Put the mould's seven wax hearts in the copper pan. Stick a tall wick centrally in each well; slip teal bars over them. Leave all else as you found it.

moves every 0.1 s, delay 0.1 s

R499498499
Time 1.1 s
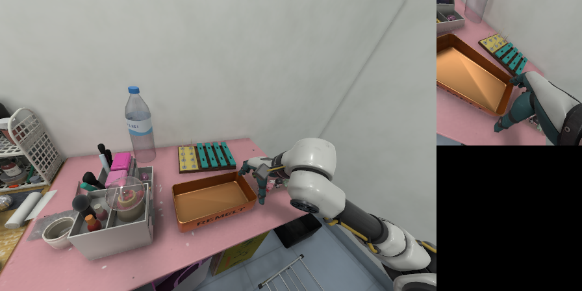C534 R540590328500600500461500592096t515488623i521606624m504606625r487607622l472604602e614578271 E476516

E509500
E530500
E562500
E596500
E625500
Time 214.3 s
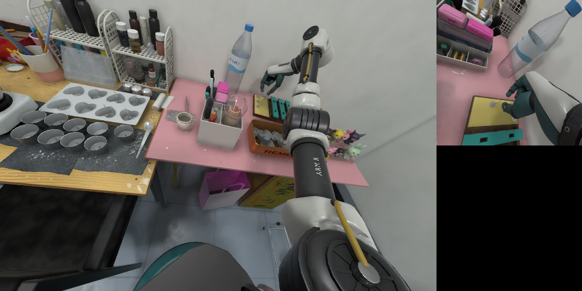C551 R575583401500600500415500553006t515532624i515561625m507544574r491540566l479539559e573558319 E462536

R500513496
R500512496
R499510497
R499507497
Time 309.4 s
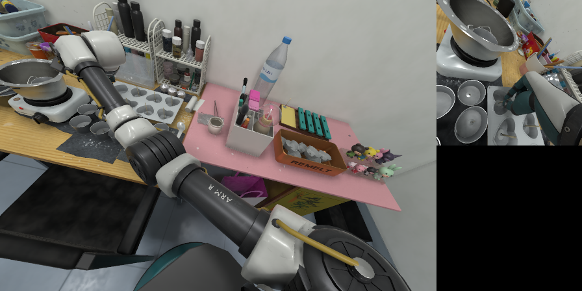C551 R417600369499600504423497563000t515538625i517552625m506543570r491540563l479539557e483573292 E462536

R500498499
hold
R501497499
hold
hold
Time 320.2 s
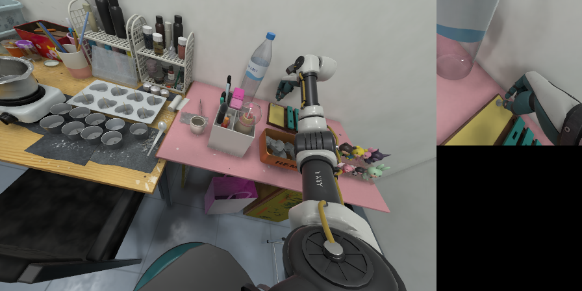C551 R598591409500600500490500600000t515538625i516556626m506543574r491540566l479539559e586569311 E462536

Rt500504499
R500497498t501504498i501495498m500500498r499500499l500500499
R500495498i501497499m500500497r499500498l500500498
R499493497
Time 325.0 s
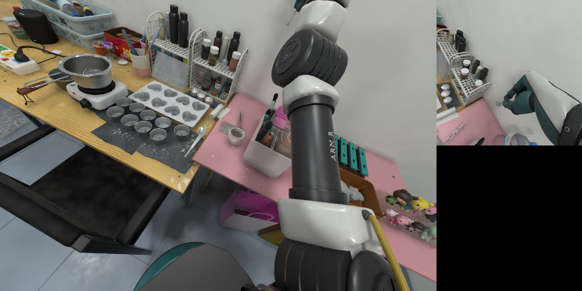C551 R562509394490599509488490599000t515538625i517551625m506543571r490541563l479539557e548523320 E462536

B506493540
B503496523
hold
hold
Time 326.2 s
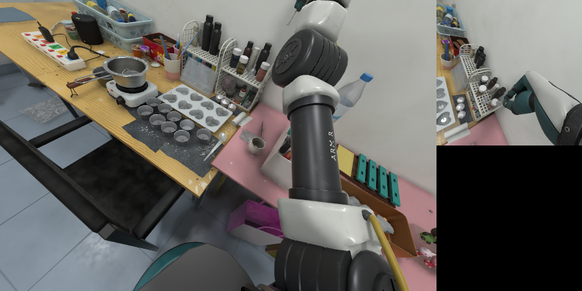C551 R562509394489599509488489599000t515538625i517551625m506543571r490541563l479539557e548523320 E462536

R469522506499499499500
R461528507498499498500
R456532507498498498500
R455534507
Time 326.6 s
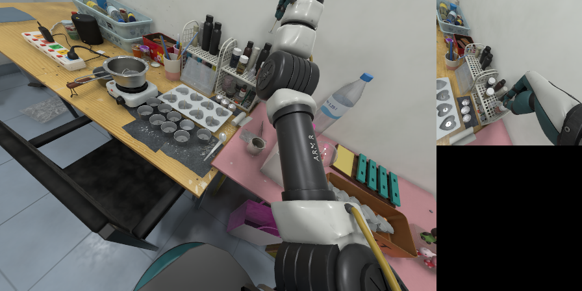C551 R550519397492599508487491599000t515538625i517551625m506543571r490541563l479539557e544533323 E462536

R456534506499498499500
R457534505498499498500
R455535505498498498500
R455535505
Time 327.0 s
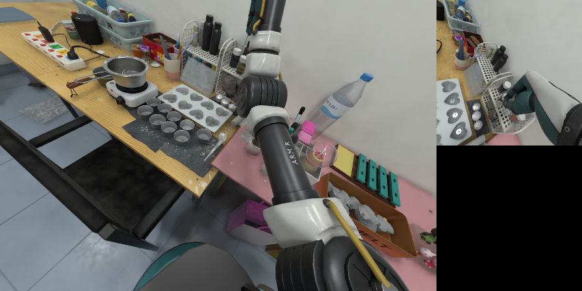C551 R532534400494600505484494599000t515538625i517551625m506543571r490541563l479539557e536546324 E462536

R457536504499499499500
R457536504499499498500
R457536504499498498500
R457536503499498498500
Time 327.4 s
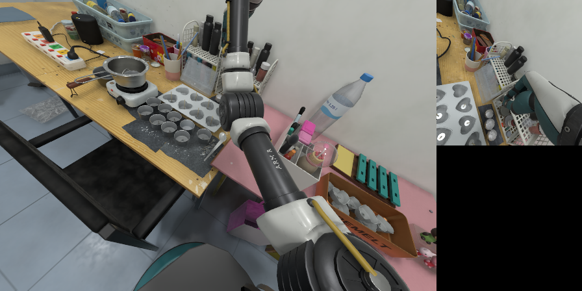C551 R514549402496600503482496598000t515538625i517551625m506543571r490541563l479539557e527557322 E462536

R458537503
R457537503499499499500
R459538503499499499500
R460539503499499499500
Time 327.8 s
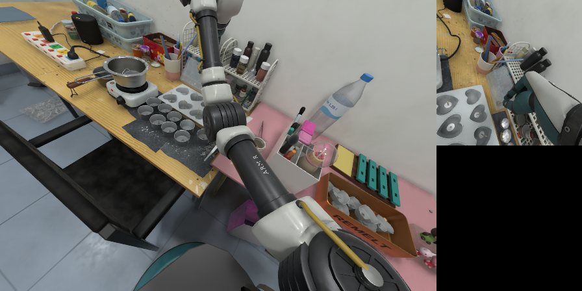C551 R497565404498600502480498598000t515538625i517551625m506543571r490541563l479539557e518565318 E462536

R464542503499499499500
R470541502499499499500
R479538500500499499500
R489529499
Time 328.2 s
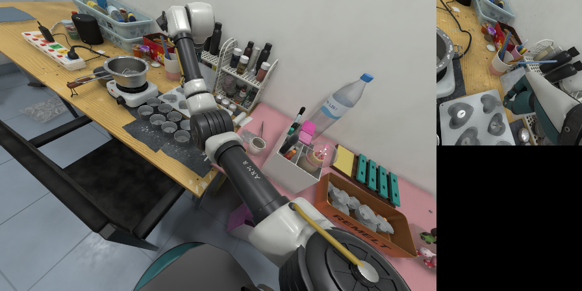C551 R484582406500600500479500598000t515538625i517551625m506543571r490541563l479539557e511569315 E462536

R496516499
hold
hold
hold
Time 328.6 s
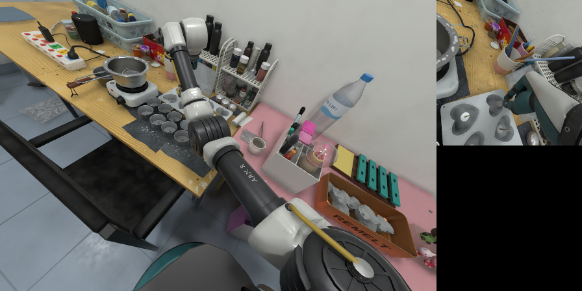C551 R482589406500600500478500598000t515538625i517551625m506543571r490541563l479539557e510573313 E462536

hold
hold
R501497499
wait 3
R500506499499500502500
R499514499498500503500
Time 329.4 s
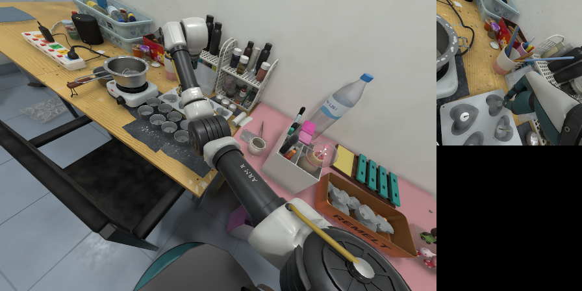C551 R482588406500600500478500598000t515538625i517551625m506543571r490541563l479539557e510573313 E462536

R500521499
R500520498
R500517498
R500511498
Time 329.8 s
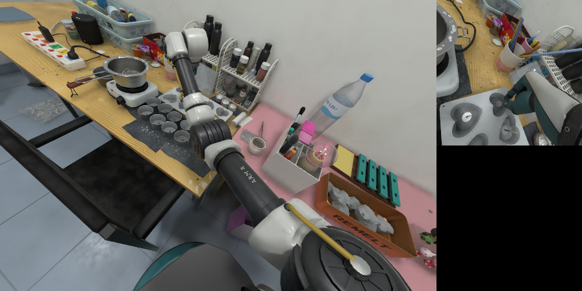C551 R482596406497600498478501598000t515538625i517551625m506543571r490541563l479539557e512577312 E462536

R500505498
R500501498
hold
hold
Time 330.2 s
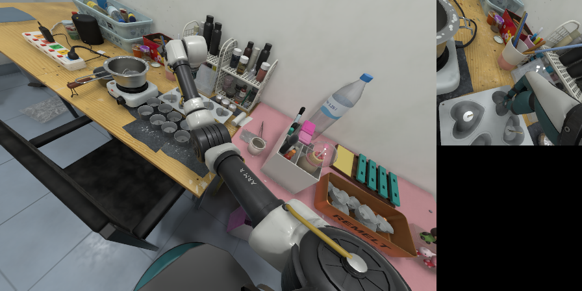C551 R482599406497600499478501598000t515538625i517550625m506543571r490541563l479539557e512579312 E462536

R500498499
R500497499
hold
hold
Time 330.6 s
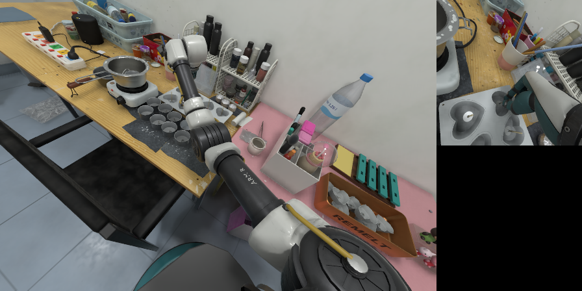C551 R482599406497600498478501598000t515538625i517550625m506543571r490541563l479539557e512578312 E462536

R500497498t501503499
Rt499500500
R500497499t500498500i500502501
R500496499t500496500i499505501
R500490498t500491499i498514501m500500501r500500501l500500501
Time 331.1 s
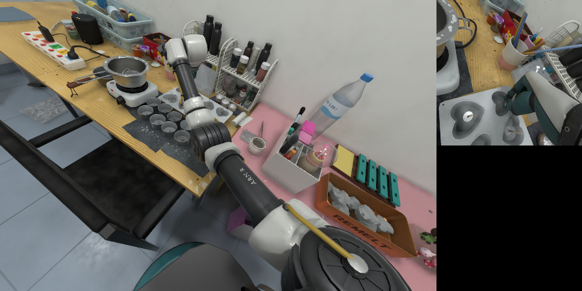C551 R482599406497600498478501598000t515535625i517550625m506543571r490541563l479539557e512578312 E462536

R500484498t500484499i497523500m500500502r500500502l500500502
R500480498t500490499i498519500m500500503
R501478498t500497500i499508499r500500502
R504470498500498500500l500500501
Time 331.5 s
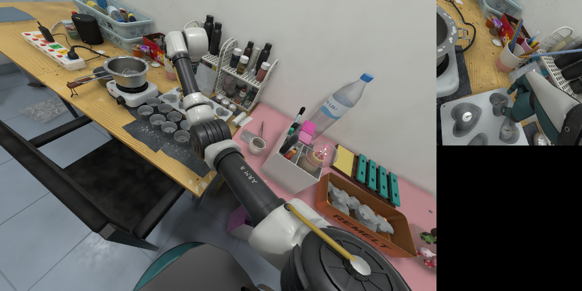C551 R482594406497600498478501598020t515522624i515571626m506543573r490541565l479539559e512576313 E462536

R509460497501497500500m500500501
R517451496502495500500i500499500
R524447494502493499500
R530445494503491499500
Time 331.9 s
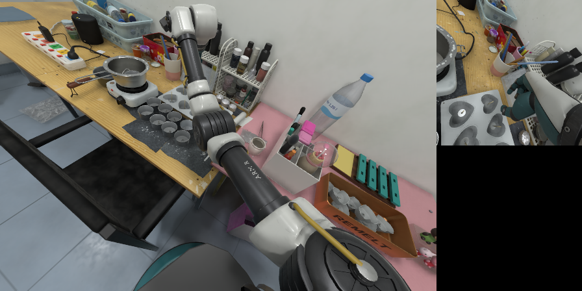C551 R487578405497600500473499596017t515524625i515570625m507543574r490541566l478539559e513570315 E462536

R532447493503489499500
R535449493503489498500
R536450492503488498500
R537450492504488498500
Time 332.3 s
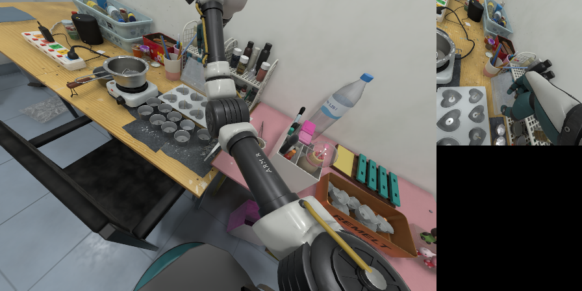C551 R500557403499600504460496591017t515524625i515569626m507543574r490541566l478539559e519562319 E462536

R538451491504488499500
R538451491504488499500
R538452491504488498500
R536452491504488498500
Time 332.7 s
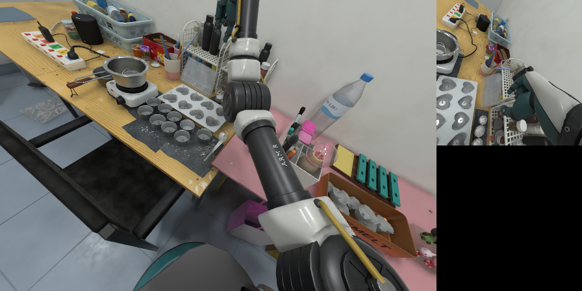C551 R515538401500600510444492583017t515524625i515569626m507543574r490541566l478539559e528550323 E462536

R534454491503489499500
R527462492503491499500
R520472494502494499500
R509485496501497499500
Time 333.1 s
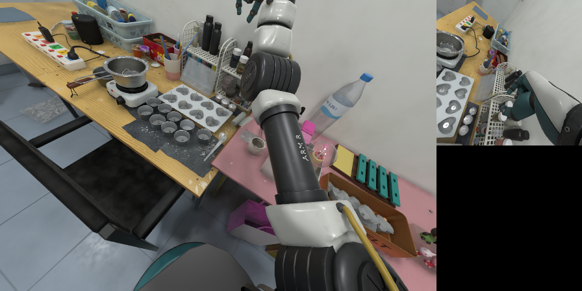C551 R527522398500599514433490574017t515524625i515569626m507543574r490541566l478539559e535534323 E462536

hold
hold
hold
hold
B499500497
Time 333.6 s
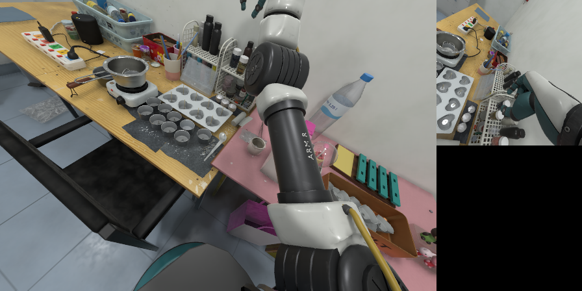C551 R529520398501599514432490573017t515524625i515569626m507543574r490541566l478539559e536530322 E462536

B498499489
B496498476
B494498463
B491497450
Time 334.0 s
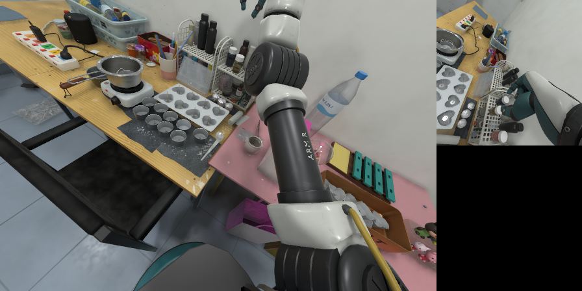C551 R529520398501599514432490573017t515524625i515569626m507543574r490541566l478539559e536530322 E462536

B489496440
B488496433
B487496427
B486496422
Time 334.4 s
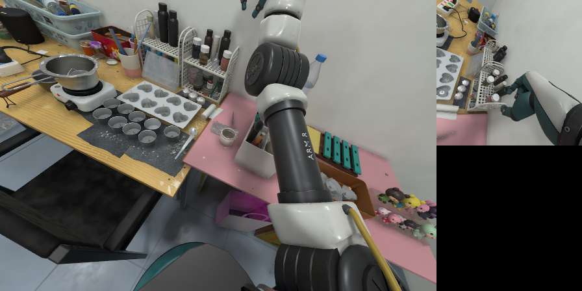C551 R529520398501599514432490573017t515524625i515569626m507543574r490541566l478539559e536530322 E462536

B486495420
B486495420
B486496424
B487496429
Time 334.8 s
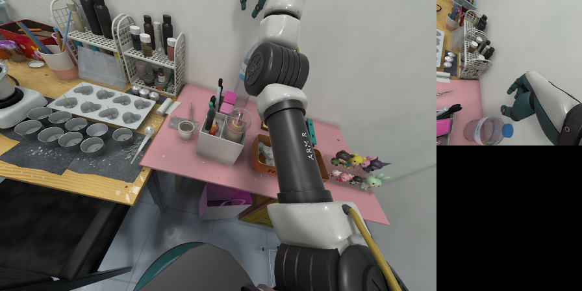C551 R529520398500599514432490573017t515524625i515569626m507543574r490541566l478539559e536530322 E462536

B489496437
B491497446
B492498457
B494498469
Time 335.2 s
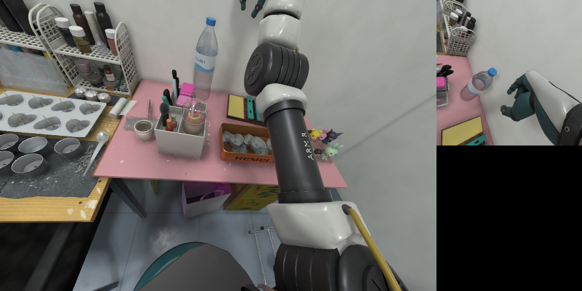C551 R529520398500599514432490573017t515524625i515569626m507543574r490541566l478539559e535530322 E462536

B497498482
hold
hold
hold
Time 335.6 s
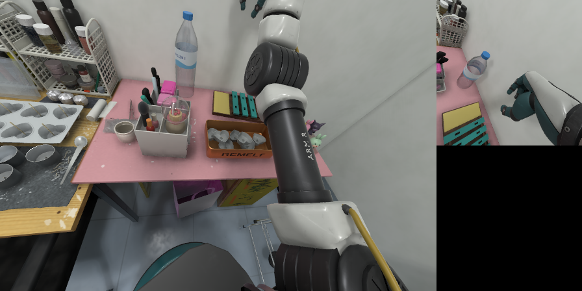C551 R529520398500599514432490573017t515524625i515569626m507543574r490541566l478539559e535530322 E462536

hold
hold
hold
hold
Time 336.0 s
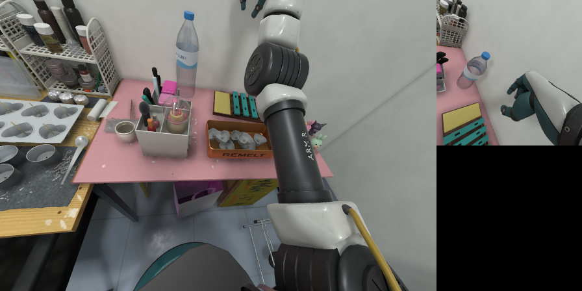C551 R529520398501599514432490573017t515524625i515569626m507543574r490541566l478539559e536530322 E462536

hold
R504504498501498500500
R510511499501495499500
R519522500502491498500
R525530500503488498500
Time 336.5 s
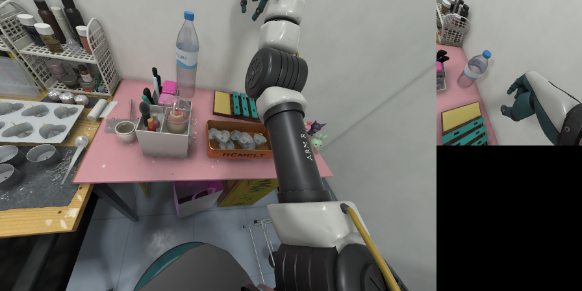C551 R531522398501599515430490571017t515524625i515569626m507543574r490541566l478539559e538533323 E462536

R530537499503485498500
R533541498502483497500
R535543497502482497500
R534543496502483497500
